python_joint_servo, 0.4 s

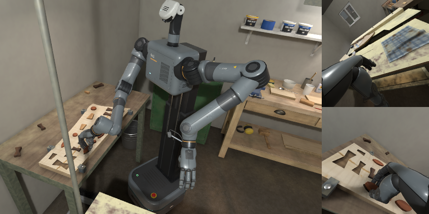R joints 37 -2 -51 62 -6 -102 115, 572 -22 898, 0 0 -100, 45 -89 0, 16, tips 17 30 123, 25 63 125, 6 62 124, -13 42 56. L joints 62 120 -103 134 -147 53 -67, 322 456 984, 1 0 -100, -60 -80 0, 96, tips 17 13 122, 29 -106 123, 6 -107 125, -18 -107 121. Torso joints 795. Base. Camera 832 809 1725, -57 -62 -54, -77 63 11
right.servo_j([0.640, -0.027, -0.882, 1.080, -0.101, -1.775, 2.013])
right.gripper.move(0.016)
right.move_thumb(0.017, 0.030, 0.123)
right.move_index(0.025, 0.063, 0.125)
right.move_middle(0.006, 0.062, 0.124)
right.move_ring(-0.013, 0.042, 0.056)
left.servo_j([1.080, 2.089, -1.798, 2.334, -2.563, 0.917, -1.170])
left.gripper.move(0.096)
left.move_thumb(0.017, 0.013, 0.122)
left.move_index(0.029, -0.106, 0.123)
left.move_middle(0.006, -0.107, 0.125)
left.move_ring(-0.018, -0.107, 0.121)
torso.move(0.795)
base.move(0.000, 0.000, 0.000)

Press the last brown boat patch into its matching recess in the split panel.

right.servo_j([0.627, -0.015, -0.889, 1.097, -0.106, -1.755, 2.003])
right.gripper.move(0.001)
right.move_thumb(0.018, 0.041, 0.120)
right.move_index(0.024, 0.057, 0.124)
right.move_middle(0.006, 0.057, 0.123)
